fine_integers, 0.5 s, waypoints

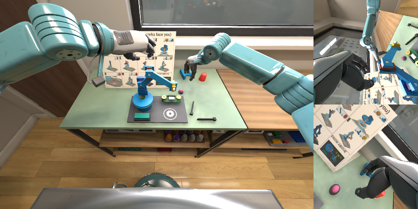R 662 -180 897, -2 0 -100, 99 16 -1, 51, tips 15 14 124, 24 80 125, 6 80 125. L 534 51 1081, 69 -12 -71, -19 92 -34, 27, tips 15 -26 124, 24 -67 125, 7 -68 125. Base. Camera 175 0 1274, 59 0 -80, 1 -100 0
66173,-17954,89745,-20242,-23843,108,5110,1511,1381,12413,2371,7968,12485,636,8015,12491,53401,5122,108067,-3908,23543,-3260,2709,1507,-2560,12427,2391,-6732,12499,655,-6808,12512,0,0,0

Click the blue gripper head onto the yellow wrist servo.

66172,-17934,89759,-20236,-23842,112,5163,1525,1310,12433,2373,7986,12468,636,8069,12538,53369,5121,108091,-3906,23543,-3262,2734,1582,-2465,12363,2385,-6801,12497,650,-6789,12484,6768,-74,-10
